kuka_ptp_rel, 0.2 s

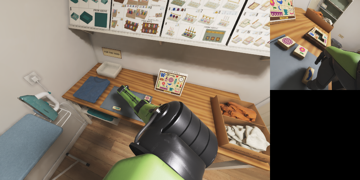R joints 26 23 47 -108 146, 386 -439 61, -2 -2 -100, -95 -30 3, 37, tips 15 11 124, 15 83 125, 6 43 74, -10 40 66. Torso joints 855. Base. Head -52 49. Camera 99 -62 828, 41 -52 -75, -78 -62 0

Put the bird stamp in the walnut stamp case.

PTP_REL {A1 1.03, A2 -0.50, A3 -4.59, A4 4.27, A5 -0.36}
GRIP(37.4)
